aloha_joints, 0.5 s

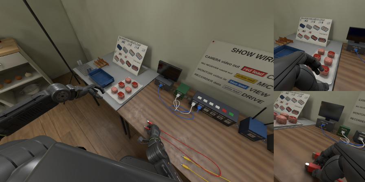R joints -18 13 -45 120 -39 -57 80, 346 -3 15, 29 38 -88, 93 -32 17, 4, tips 12 29 104, 21 45 106, 5 47 105, -9 33 52, -18 34 47. L joints -47 67 37 130 75 -39 51, 409 311 205, 14 -64 -75, -97 -25 4, 27, tips 12 -19 105, 20 -59 105, 5 -59 105, -8 -34 55, -18 -33 50. Torso joints 770. Base. Camera 126 21 637, 63 16 -76, 25 -97 0
[-0.823, 1.170, 0.643, 2.260, 1.301, -0.685, 0.897, 0.34, 0.012, -0.019, 0.105, 0.020, -0.059, 0.105, 0.005, -0.059, 0.105, -0.008, -0.034, 0.055, -0.018, -0.033, 0.050, -0.311, 0.229, -0.779, 2.096, -0.686, -0.998, 1.394, 0.05, 0.012, 0.029, 0.104, 0.021, 0.045, 0.106, 0.005, 0.047, 0.105, -0.009, 0.033, 0.052, -0.018, 0.034, 0.047, 0.770, 0.000, 0.000, 0.000]

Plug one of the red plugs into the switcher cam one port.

[-0.823, 1.170, 0.643, 2.260, 1.302, -0.685, 0.897, 0.34, 0.012, -0.019, 0.104, 0.020, -0.059, 0.105, 0.005, -0.060, 0.105, -0.008, -0.034, 0.054, -0.018, -0.033, 0.050, -0.311, 0.229, -0.779, 2.096, -0.686, -0.998, 1.394, 0.00, 0.020, 0.071, 0.076, 0.013, 0.022, 0.093, 0.004, 0.026, 0.092, -0.008, 0.034, 0.048, -0.016, 0.031, 0.049, 0.770, 0.000, 0.000, 0.000]
